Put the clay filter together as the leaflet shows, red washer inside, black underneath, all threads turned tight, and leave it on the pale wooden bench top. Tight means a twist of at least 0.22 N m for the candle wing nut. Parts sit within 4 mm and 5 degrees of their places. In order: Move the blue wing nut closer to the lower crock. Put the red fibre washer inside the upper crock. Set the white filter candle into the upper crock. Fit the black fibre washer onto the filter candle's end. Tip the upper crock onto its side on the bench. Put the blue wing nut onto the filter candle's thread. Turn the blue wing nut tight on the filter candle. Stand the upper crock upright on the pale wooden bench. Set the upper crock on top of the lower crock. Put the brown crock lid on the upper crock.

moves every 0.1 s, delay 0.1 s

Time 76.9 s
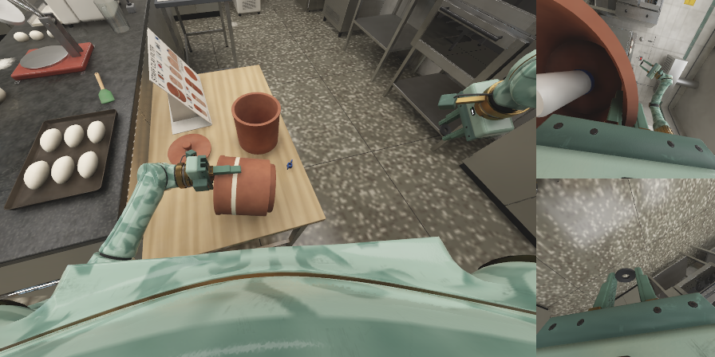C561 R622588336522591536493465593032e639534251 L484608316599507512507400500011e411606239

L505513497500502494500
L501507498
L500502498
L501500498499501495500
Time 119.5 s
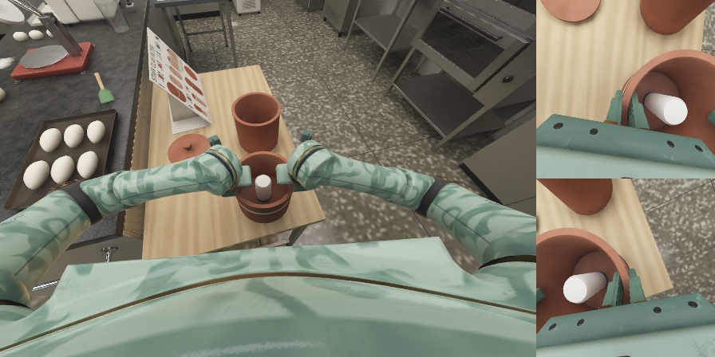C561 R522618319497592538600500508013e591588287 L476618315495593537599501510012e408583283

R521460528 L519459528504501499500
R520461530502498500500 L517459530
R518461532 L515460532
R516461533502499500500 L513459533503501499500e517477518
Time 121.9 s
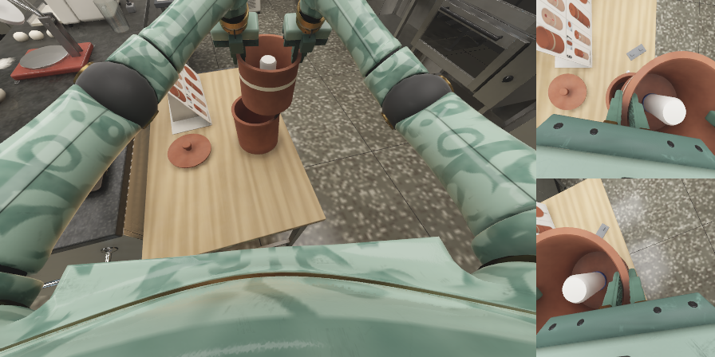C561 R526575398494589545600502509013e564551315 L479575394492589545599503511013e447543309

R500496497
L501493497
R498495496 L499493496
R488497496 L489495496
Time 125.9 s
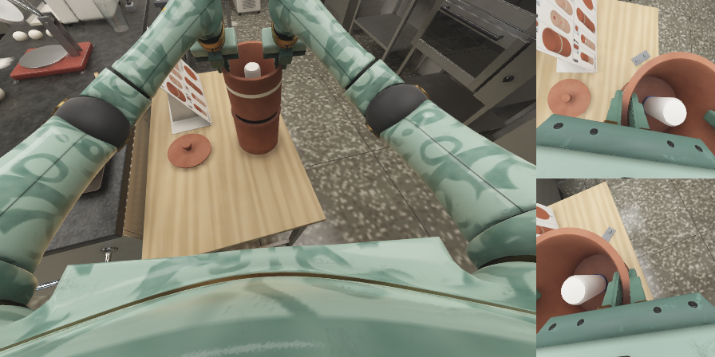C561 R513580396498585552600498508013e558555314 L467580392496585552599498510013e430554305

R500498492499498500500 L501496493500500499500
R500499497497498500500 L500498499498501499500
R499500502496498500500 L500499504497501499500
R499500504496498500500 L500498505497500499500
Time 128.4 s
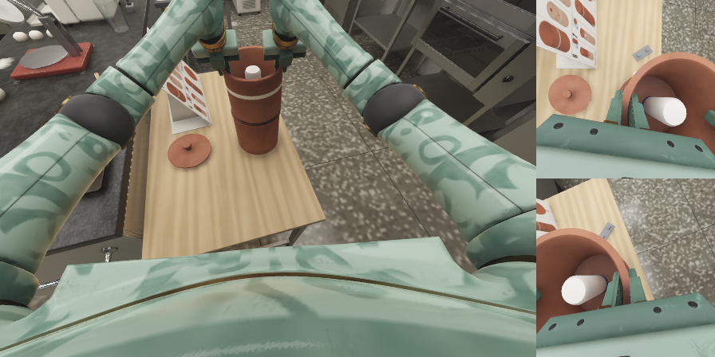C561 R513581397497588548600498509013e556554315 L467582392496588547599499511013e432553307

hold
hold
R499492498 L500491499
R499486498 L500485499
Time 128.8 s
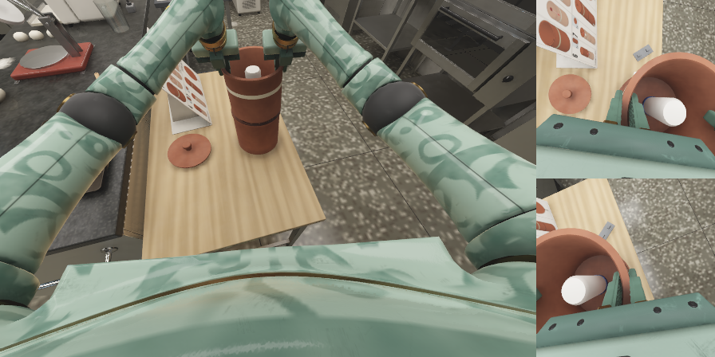C561 R514581397497588548600498509013e556554315 L467582392496588547599499511013e432553307

R500481497 L500480499
R500481496 L501480498
R500487496 L500486497
L500492498
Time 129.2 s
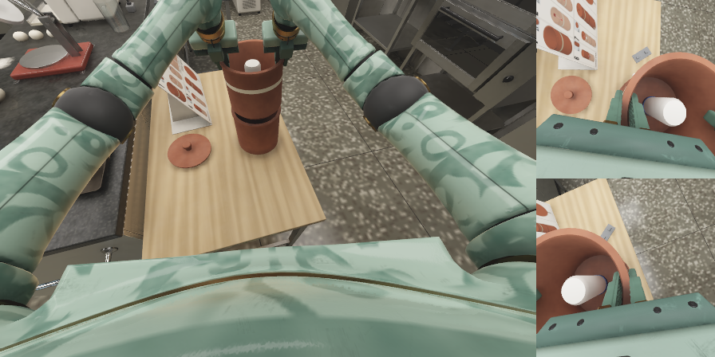C561 R514576397498587548600498508013e556551315 L467577392496588548599499511013e433550307

hold
hold
hold
hold
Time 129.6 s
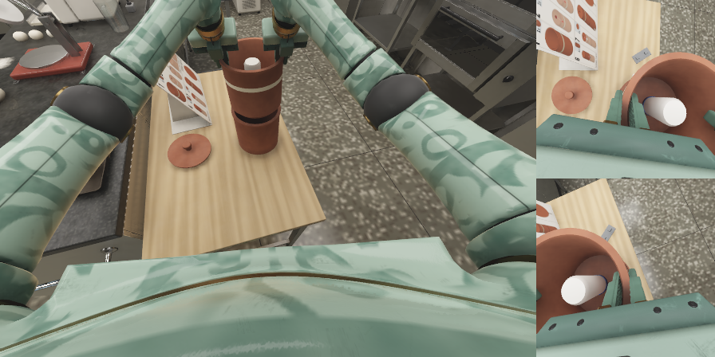C561 R514576397498587549600498508013e556551315 L467576392496588548599499511013e433550307

R500502497501498501500 L501500498502501499500
R500508498501498502500 L501505499503501500500
R501509498 L501506499
R500504497 L501502498
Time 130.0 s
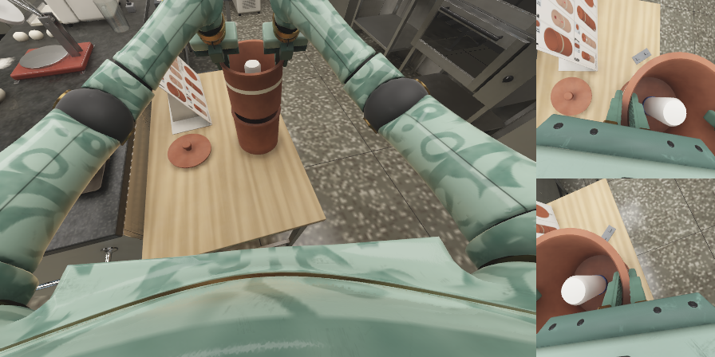C561 R514578397497587550600499508013e557553315 L467579393495587549599499511013e433552307

R500502496 L501501497
R500502496 L500500497
R500502496 L501500498
R500501497 L501500498e497500500
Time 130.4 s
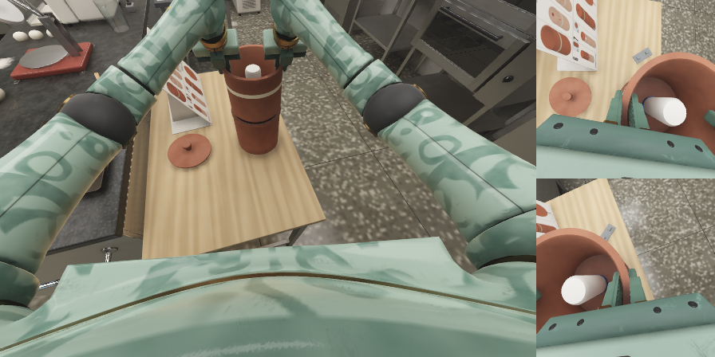C561 R514582397496587550600499508013e557555314 L467582393495587549599500511013e433553306

R500499497 Le496499500
R500497496
hold
hold
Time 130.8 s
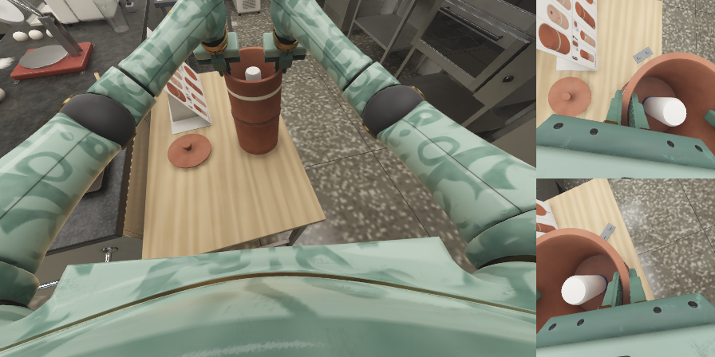C561 R514583397496587550600499508013e557555314 L467583393495587549599500511013e432553306

R500501497 L500499498501500499500
R500506498500497501500 L500502499
R499506499500497502500 L500503499500500500500
R500503498 L500500499
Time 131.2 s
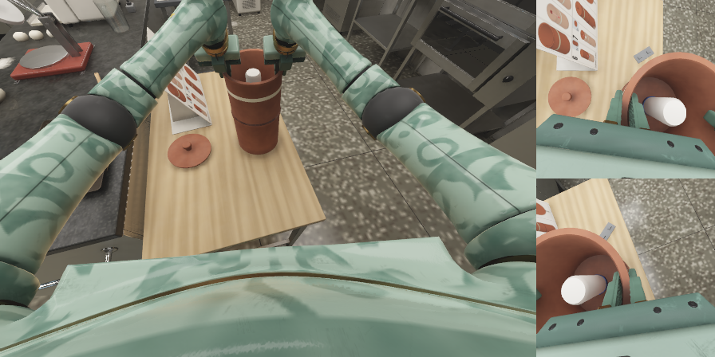C561 R514585398496587550600500509013e557556314 L467585393494587549599501511013e433554306

R500500497500498501500
hold
hold
R500501498499498501527 L501500499500500500527
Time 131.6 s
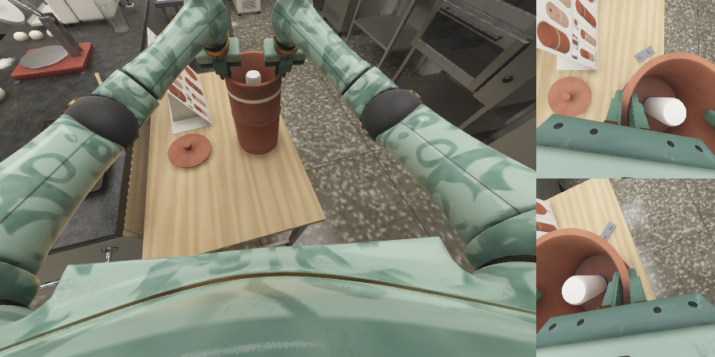C561 R513586398495587550600501509013e557557314 L467586394494587549599501511013e433554307

hold
hold
R501501499
R501497497500499500500 L499497498500500500506
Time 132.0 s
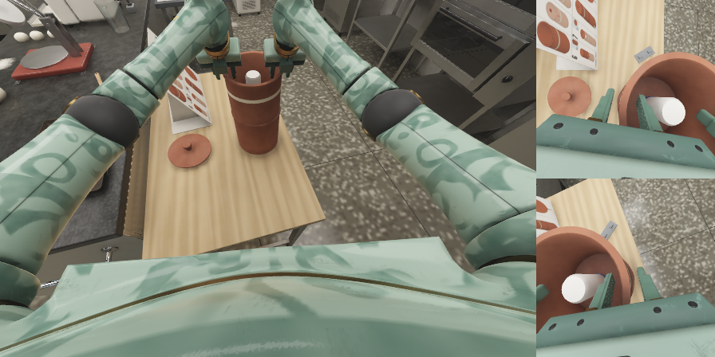C561 R513587398493587549599502510040e557557314 L467586394494587549599501511040e433554307

R502480488e511497502 L500480488
R506466478501500500500e518497502 L500465478501500500505
R517475470503501500500e530509496 L492468472506499501500
R528494467504501500500 L481480469511497502506
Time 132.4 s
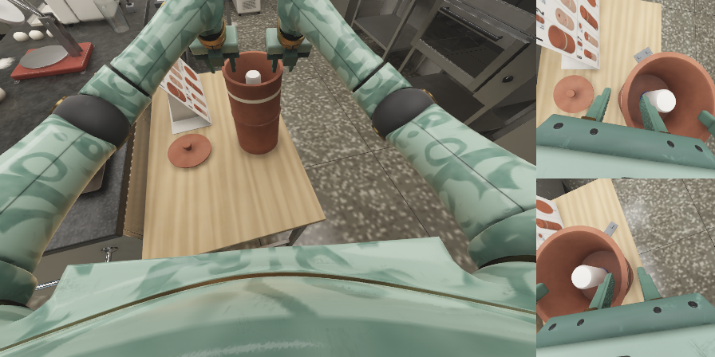C561 R515577392493586551599502511040e562557314 L467576388494586551599501511051e430553307

R534511467503500500500 L471499470510497501500
R539523467 L465514473508498501505
R538532467499501498500 L463522476505498501500
R535537467 L462526478503498500500
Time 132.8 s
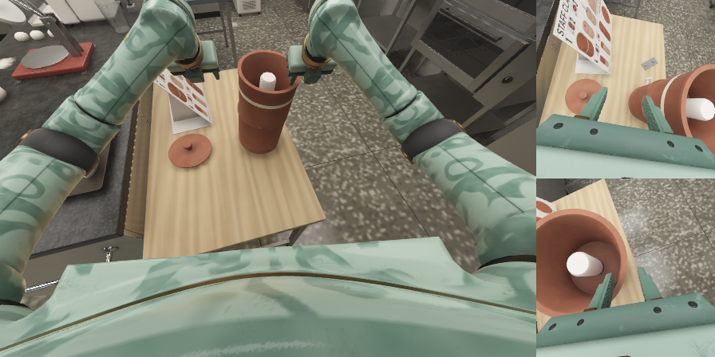C561 R529582377492583555599502511041e581567308 L454577376490577563599500515062e412562299

R531540468497500497500 L461529480501498500500
R529540468496500497500 L461531482499498500500
R528537467496501497500 L462531483498498499500e469505470
R527537467496501498500 L462531483498499499500
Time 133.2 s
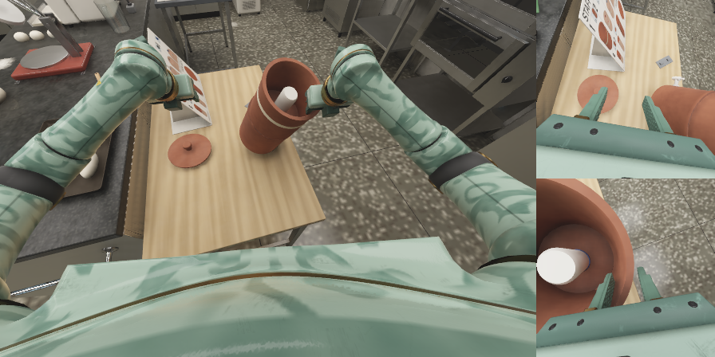C561 R543599361495585553600500510041e600577292 L434592366489576564598499518062e392570281

R525536467496501498500 L462531483497499500500
R521536466496500499500 L462532484496499500500
R519538465495500498500 L462533485496498499500
R519539464494500496500 L462534486495498499500
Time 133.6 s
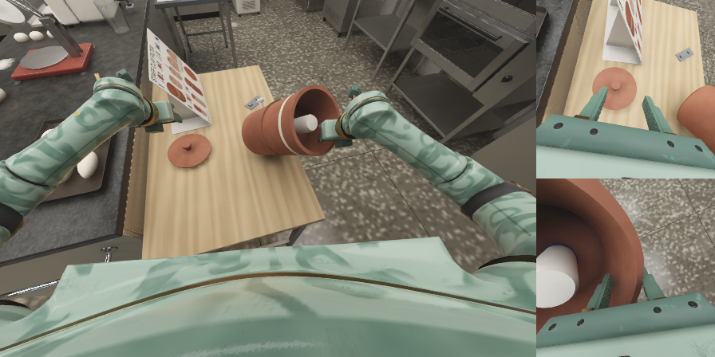C561 R553614346496587549600500508046e612580277 L417606359488580560598500520062e381570268

R518538465494499496500 L462534487495499499500
R516533467494500497500 L462533486495499499500
R508516482496501498500 L462533486494498499500
R498499501500501500500 L503497503501500500500
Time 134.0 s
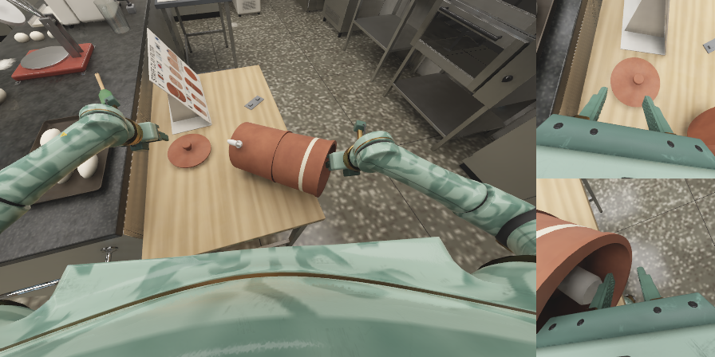C561 R559625336497589546599498510040e618580268 L402619354488584554598500521062e376569261

hold
L510490503
L501499499
R498500501499500499500
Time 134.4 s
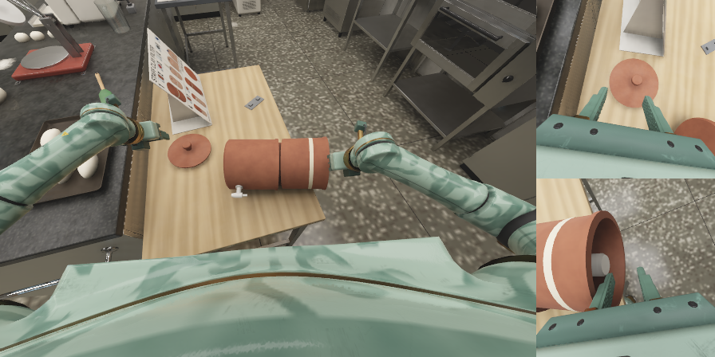C561 R559626335498589546600498510039e618579267 L406616355488582555598500521062e377570262

R498500501
hold
L501499500500501500512
L510494497499507501500
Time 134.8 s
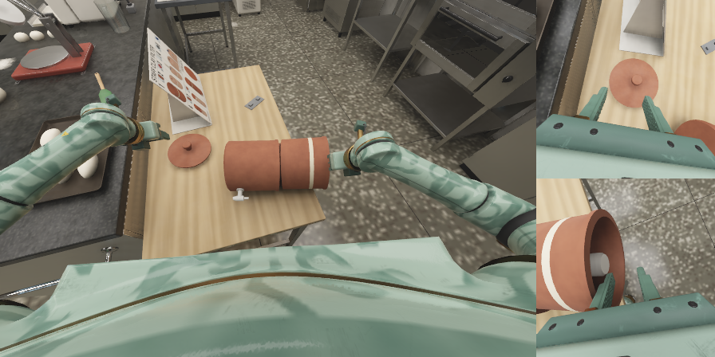C561 R560626335498589545599497510039e618579268 L406616355488582555598500521064e377570261

L521488495498514503512
L527485494498518503500
L530485494499519503512
L531486494500518504500
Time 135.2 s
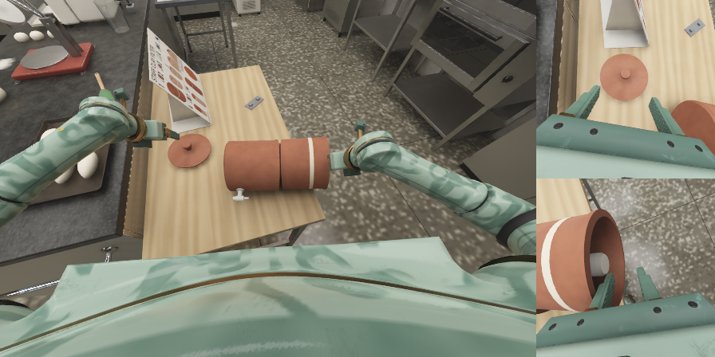C561 R560626335498589545599497510039e618579268 L417610353498583555600505496098e377568263

L533488494499518504512
L534489495499518503500
L536490495499518503500
L537490495499518504500
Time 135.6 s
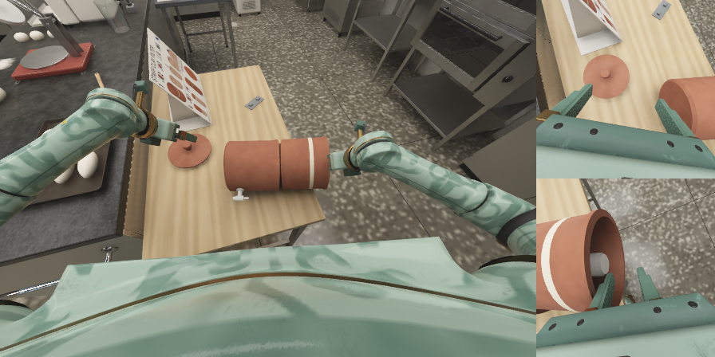C561 R560626335498589545599497510039e618579268 L433605350508584553594510468110e380568268

L539491495499518504500
L540492495499518503500
L541493495499518503500
L543494496498518503500
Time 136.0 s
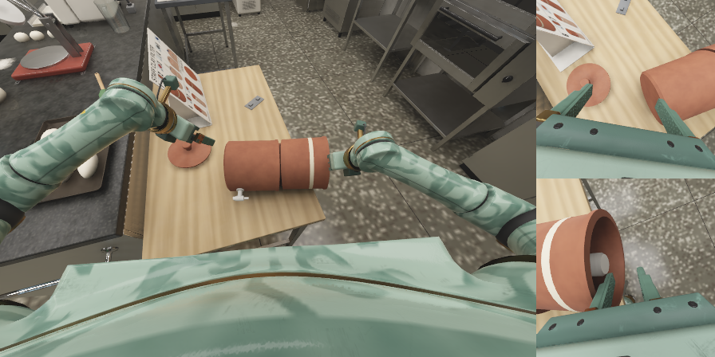C561 R560626335498589545599497510039e618579268 L448602348516586549583515446110e384568274

L544496496497518503500
L544497495497518502500
L544497496497518502500
L545498496497518502500
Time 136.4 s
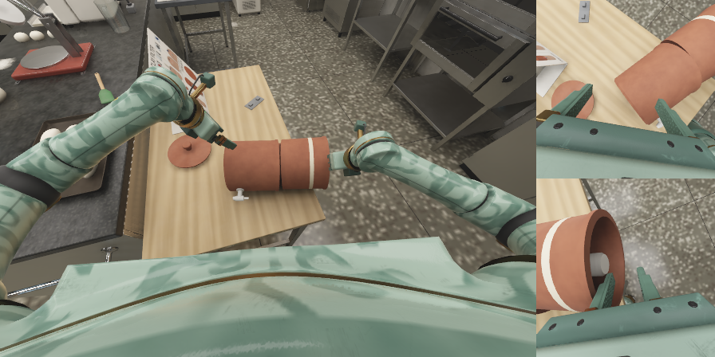C561 R560626335498589545599497510039e618579268 L468601346525588539564515425110e394569284

L544499496496518501500
L545500496496518501500
L545500496496518500500
L546501497496517499500
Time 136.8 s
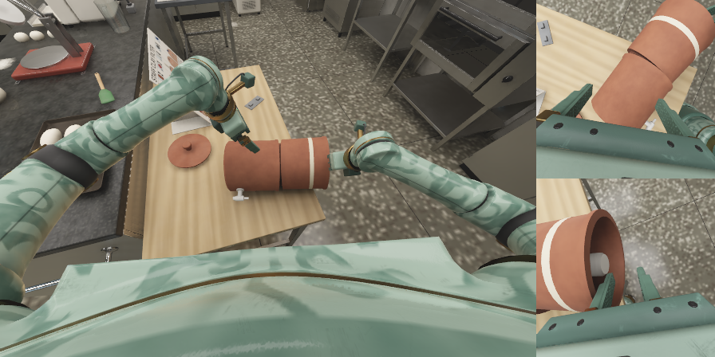C561 R560626335498589545599497510039e618579268 L489601345532591526540511409110e409568294

L546502497496517499500
L546502497496518498500
L546502497496518498500e544501509
L547503497497517497500
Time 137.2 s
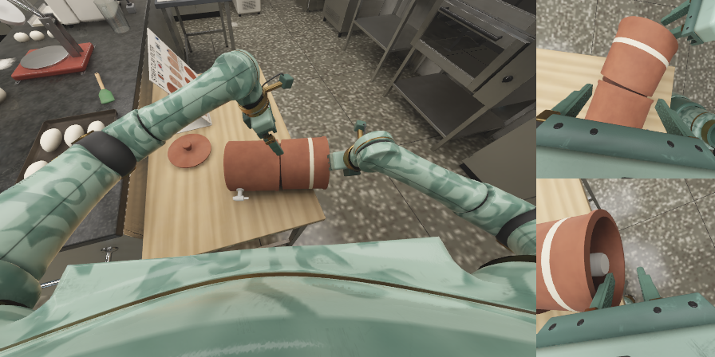C561 R560626335498589545599497510039e618579268 L512602343538592507510503401110e431567302

L545503498497516496500
L528502499498511497500
L509500500
L499499500
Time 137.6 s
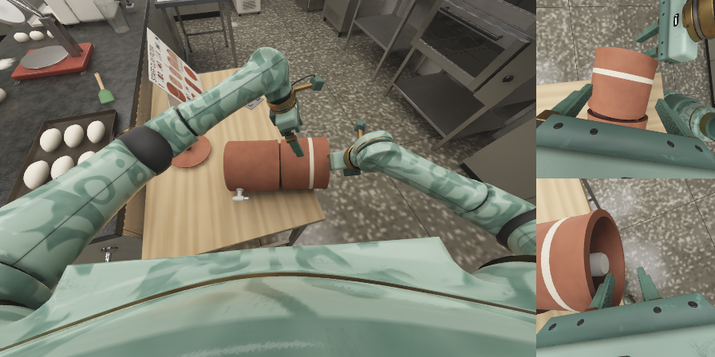C561 R559626335498589545599497510039e618579267 L525603342542591497493499400110e443566303

hold
hold
hold
L497509501500499500500
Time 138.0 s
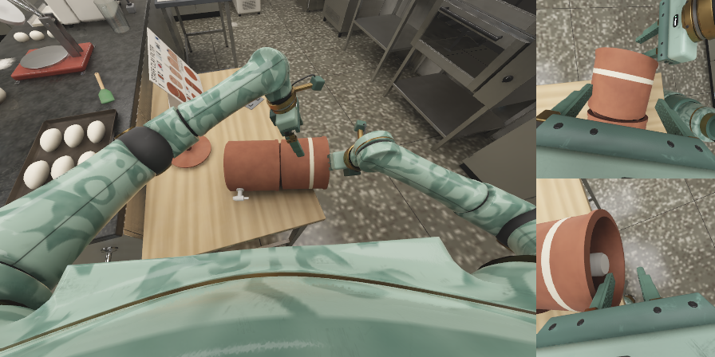C561 R559626335498589545599497510040e618579268 L525603342542591497494500400110e444566303

L495517502
L495520502500499500500
L495520501
L495520501501499500500
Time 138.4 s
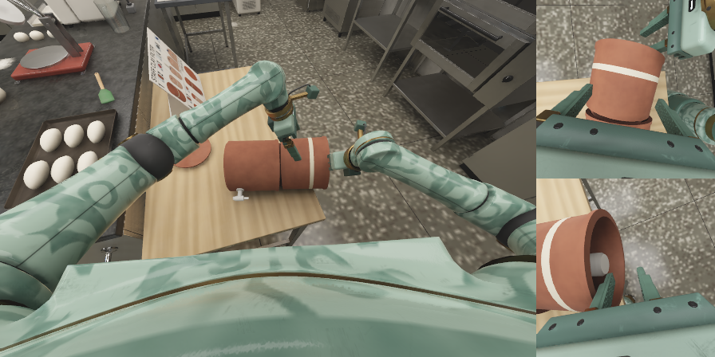C561 R560626335498589545599497510039e618579268 L524610343542591498495500400110e443569301

L495519501
R500499500 L497511501
R502499500
R504500500
